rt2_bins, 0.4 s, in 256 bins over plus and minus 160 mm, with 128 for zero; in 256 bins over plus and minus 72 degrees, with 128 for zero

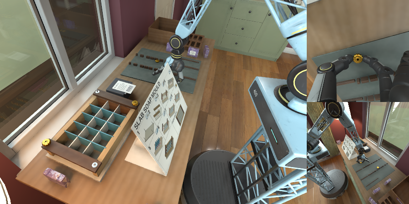R 495 -381 33, 0 -1 -100, 86 -51 1, 26, tips 0 -26 176, 30 125 157, 0 23 178, -30 124 157. Base. Camera 549 500 726, 4 -70 -72, -99 -12 6

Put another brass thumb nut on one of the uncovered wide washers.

0 128 128 128 128 128 128 240 128 135 125 128 120 134 128 115 123 128 121 134 128 128 128
